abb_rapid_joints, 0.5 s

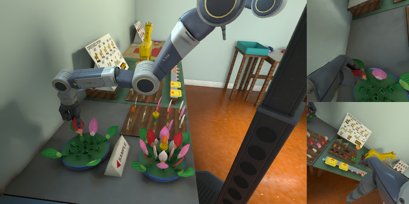R joints 0 105 98 110 -74 -103 -133, 362 -400 401, 0 0 -100, 91 42 0, 96, tips 15 -12 123, 21 106 124, 4 106 125, -13 107 122, -28 104 102. L joints 25 41 20 39 -1 -69 -52, 513 446 86, -36 8 -93, -91 18 37, 1, tips 16 -39 124, 24 -55 125, 6 -55 125, -10 -41 62, -21 -39 56. Torso joints 707. Base. Camera -132 666 604, 57 -63 -53, -72 -69 5
T_ROB_R: MoveAbsJ [-0.1,104.8,98.5,110.3,-74.1,-102.8,-132.9], vmax, fine, tool0;
T_ROB_R: g_MoveTo 96.0;
T_ROB_R: Set_thumb [15.0,-12.1,123.1];
T_ROB_R: Set_index [21.1,105.7,124.2];
T_ROB_R: Set_middle [4.0,106.3,125.3];
T_ROB_R: Set_ring [-12.5,106.7,121.6];
T_ROB_R: Set_little [-28.1,104.4,102.2];
T_ROB_L: MoveAbsJ [24.8,41.3,19.8,38.9,-0.8,-68.6,-52.4], vmax, fine, tool0;
T_ROB_L: g_MoveTo 0.9;
T_ROB_L: Set_thumb [15.6,-39.0,124.5];
T_ROB_L: Set_index [23.5,-54.6,125.4];
T_ROB_L: Set_middle [6.1,-55.2,125.1];
T_ROB_L: Set_ring [-9.7,-40.9,62.2];
T_ROB_L: Set_little [-21.5,-39.4,56.2];
Set_torso [707.0];
Set_base [0.0,0.0,0.0];

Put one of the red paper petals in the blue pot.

T_ROB_R: Set_thumb [14.9,-12.0,123.1];
T_ROB_L: MoveAbsJ [25.6,40.3,19.9,37.9,-0.5,-66.8,-53.5], vmax, fine, tool0;
T_ROB_L: g_MoveTo 0.2;
T_ROB_L: Set_thumb [16.3,-42.3,123.5];
T_ROB_L: Set_index [23.4,-52.4,125.5];
T_ROB_L: Set_middle [6.0,-53.7,124.4];
T_ROB_L: Set_ring [-9.8,-40.6,62.5];
T_ROB_L: Set_little [-21.1,-39.4,56.6];
Set_base [0.0,-0.1,0.0];
